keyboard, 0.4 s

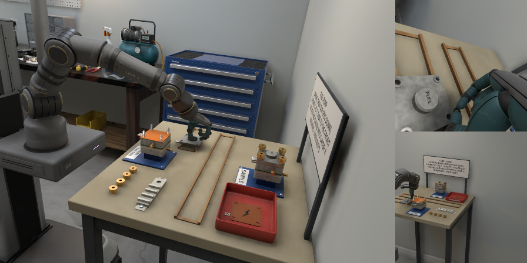R 42 394 844, -1 100 3, 95 0 33, 2, tips 15 28 90, 16 47 92, 5 37 55. Base. Camera 420, 4 39 92, 100 -9 0

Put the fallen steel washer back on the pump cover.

> a4 f12 w1 x2
